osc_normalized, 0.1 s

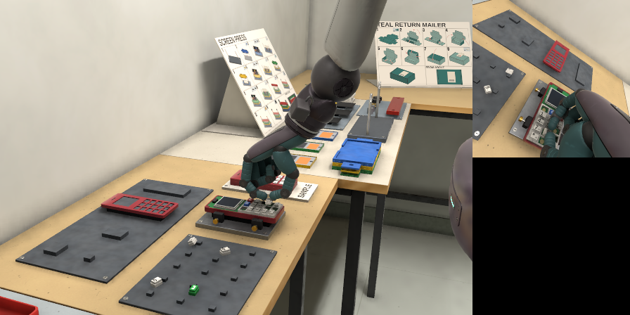R 435 -70 41, -9 9 -99, 100 -3 -9, 0, tips 18 34 107, 20 53 108, 6 45 63, -11 42 56, -22 42 51. Base. Camera 195 695 385, 35 -88 -31, -93 -37 1

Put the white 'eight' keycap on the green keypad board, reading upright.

[0.000, 0.000, 0.000, 0.000, 0.000, 0.000, 1.00, 0.000, 0.000, 0.000, 0.000, 0.000, 0.000, 0.000, 0.000, 0.000, 0.000, 0.000, 0.000, 0.000, 0.000, 0.000, 0.000, 0.000, 0.000]
